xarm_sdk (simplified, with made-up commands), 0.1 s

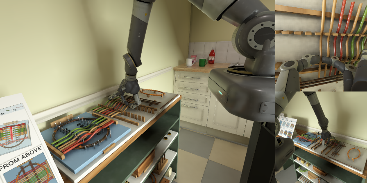R 539 -260 42, 17 -15 -97, 90 -38 21, 5, tips 0 -15 158, 30 124 157, 0 13 159, -30 125 157. Base. Camera 309 518 390, 20 -93 -31, -98 -20 -4
arm.set_servo_cartesian([538.8, -259.7, 41.7, 167.8, 4.1, 66.5])
arm.set_gripper_position(26)
arm.move_thumb(0.0, -15.4, 158.1)
arm.move_index(30.3, 124.4, 157.3)
arm.move_middle(0.0, 12.6, 159.4)
arm.move_ring(-30.3, 124.7, 156.8)
base.move(0.0, 0.0, 0.0)

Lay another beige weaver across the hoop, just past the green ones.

arm.set_servo_cartesian([538.8, -259.7, 40.9, 167.9, 4.1, 66.6])
arm.set_gripper_position(3)
arm.move_thumb(0.0, -10.4, 158.1)
arm.move_index(30.3, 124.5, 157.5)
arm.move_middle(0.0, 8.6, 160.4)
arm.move_ring(-30.3, 124.7, 156.9)
